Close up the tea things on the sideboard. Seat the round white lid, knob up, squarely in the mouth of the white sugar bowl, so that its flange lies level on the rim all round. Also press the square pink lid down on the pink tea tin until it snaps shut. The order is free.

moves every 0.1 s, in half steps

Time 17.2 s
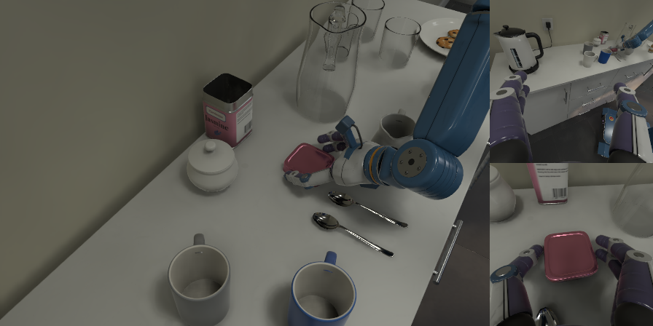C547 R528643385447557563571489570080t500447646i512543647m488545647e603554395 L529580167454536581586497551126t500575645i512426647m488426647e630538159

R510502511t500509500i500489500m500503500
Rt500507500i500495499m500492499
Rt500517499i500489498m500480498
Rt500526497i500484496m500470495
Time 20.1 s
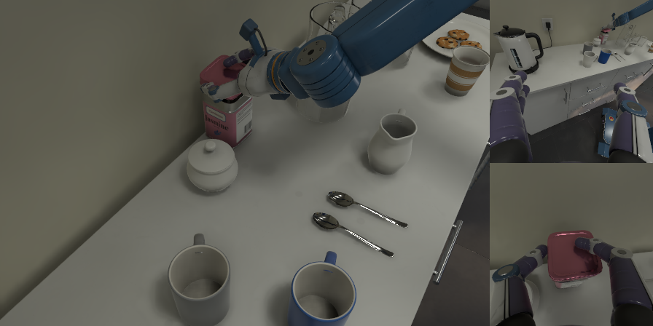C547 R490610406443548566568482571058t500455645i512513642m488548646e596538379 L529579167454536581586497551126t500575645i512426647m488426647e630538159

R510498506
R510500506
R510508506504502498500
R509518505508504498500
R507520505
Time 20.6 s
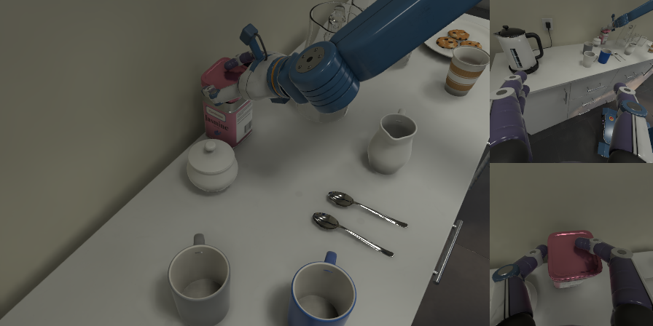C547 R490612406444546568568480570058t500455645i512513642m488548646e594539378 L530579167453536581586497551126t500575645i512426647m488426647e630538159

R505516506
R508508512502502499500
R510502515
R508498516500500500500
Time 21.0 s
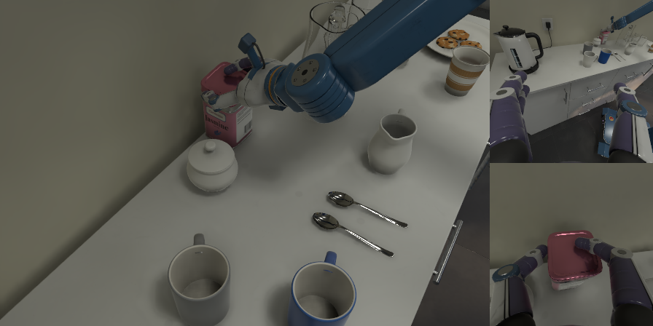C547 R490615407445546570569478569058t500455645i512513642m488548646e592540378 L529579167454536581586497551126t500575645i512426647m488426647e630538159

R507498514497500499500
R506500513490500498500
R508502512485502496500
R509504509482502495500
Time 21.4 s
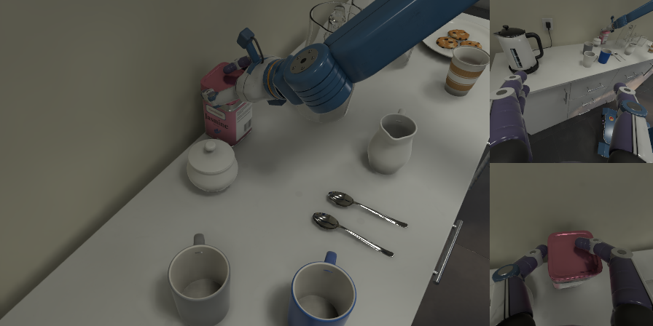C547 R490616409445551566569482571058t500455645i512513642m488548646e594541380 L529579167454536581586497551126t500575645i512426647m488426647e630538159

R510506506483500497500
R510508506488500499500
R509508505
R511506504
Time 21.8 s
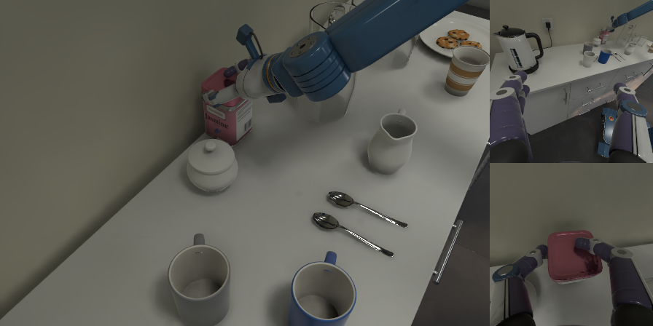C547 R490618409445557562568488572058t500455645i512513642m488548646e595541381 L529579167454536581586497551126t500575645i512426647m488426647e630538159

hold
hold
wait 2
R509504505
R509510505
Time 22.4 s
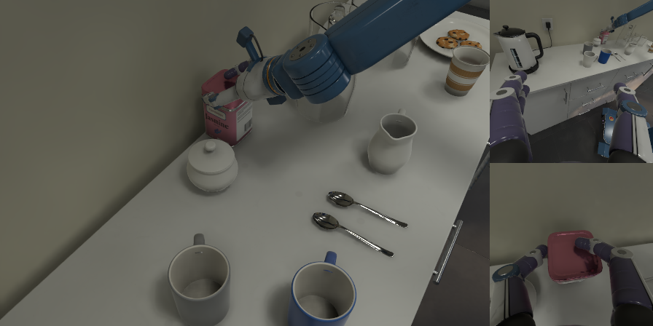C547 R490619409445557562568488572058t500456645i512513642m488548646e595541381 L529579167454536581586497551126t500575645i512426647m488426647e630538159

R509514505
R510520506t500527495m500460492
R510524506
R510524506
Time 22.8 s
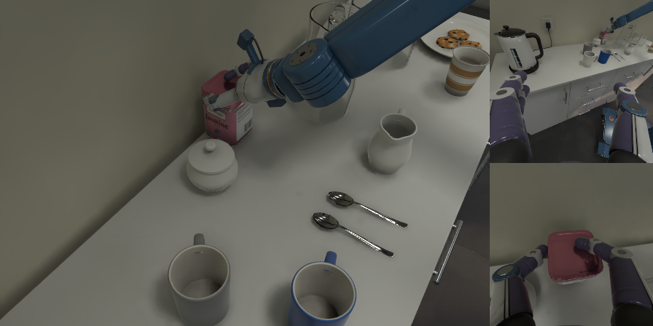C547 R490619409445556562568488572058t500456645i512513642m488549646e594542381 L530579167453536581586497551126t500575645i512426647m488426647e630538159

R510524506t500530494m500463494
R510522506
R510512506
R510498506
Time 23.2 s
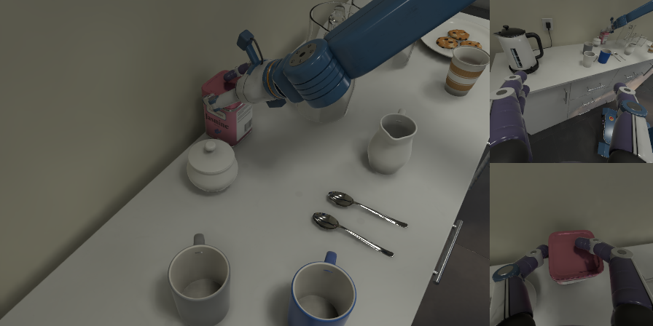C547 R490619409445556562568488572058t500457645i512513642m488550646e594542381 L530580167453536581586497551126t500575645i512426647m488426647e630538159

R511490508
R510482506
R510482506
R511488504
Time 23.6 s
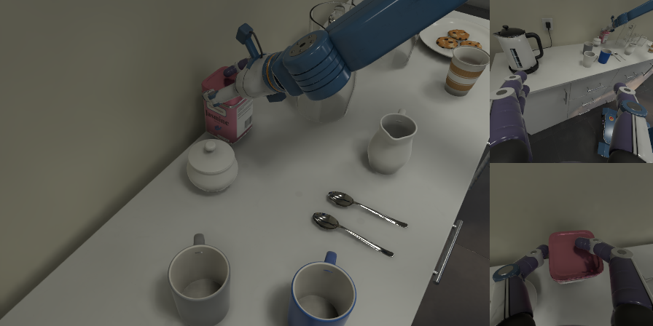C547 R490617409445557561568488572057t500457645i512513642m488550646e595541381 L529579167454536581586497551126t500575645i512426647m488426647e630538159

hold
hold
hold
hold
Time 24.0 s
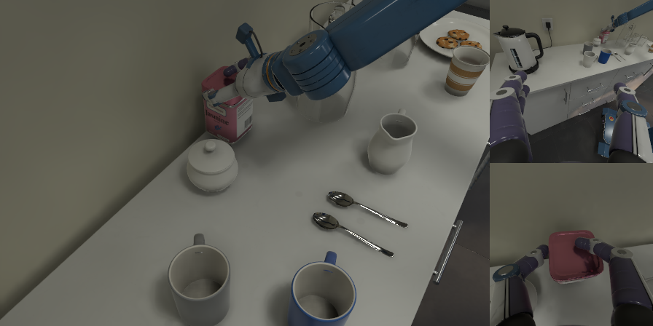C547 R490617409445557562568488572057t500457645i512513642m488550646e595541381 L529579167454536581586497551126t500575645i512426647m488426647e630538159

hold
hold
R511498504
hold
hold
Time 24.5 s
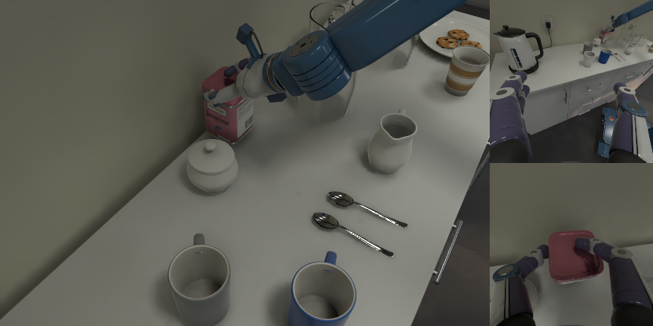C547 R490617409445557562568488572057t500457645i512513642m488550646e595541381 L529579167454536581586497551126t500575645i512426647m488426647e630538159

hold
R511504504
R511512504
R510510506
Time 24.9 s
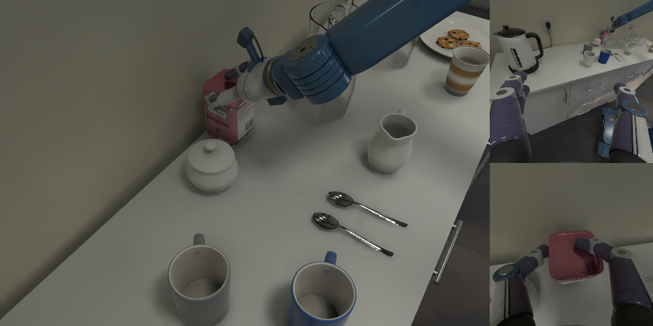C547 R490619409445557562568488572057t500457645i512513642m488550646e595541381 L529579167454536581586497551126t500575645i512426647m488426647e630538159

hold
hold
Rt500522496m500471497
R509500505t500507499m500490500
Rt500499500i500501500m500501500
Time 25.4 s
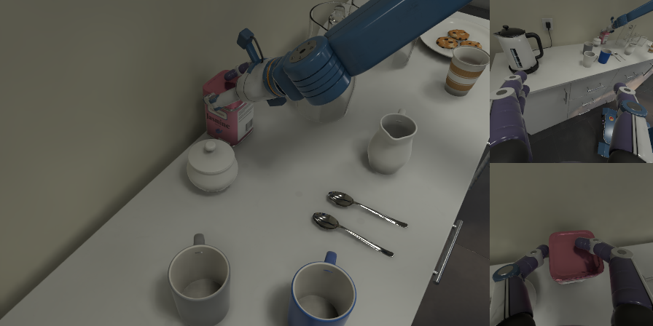C547 R490619409445557562568488572059t500457645i512513642m488551646e595542381 L529579167454536581586497551126t500575645i512426647m488426647e630538159

Rt500497500i500503500m500503500
R509498505t500495500i500506500m500504500
R511494504t500483500i500532504m500516500
R514478502t500483500i500539505m500516500
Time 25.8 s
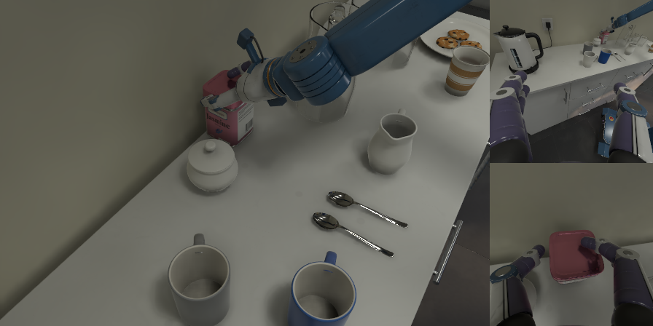C547 R490619408445557561568488572082t500446645i512529645m488562647e595541381 L529579167454536581586497551126t500575645i512426647m488426647e630538159

R520460495t500490500i500535504m500509500
R537450475t500498500m500498500
R555450458i500509499m500493500
R566456448m500492500
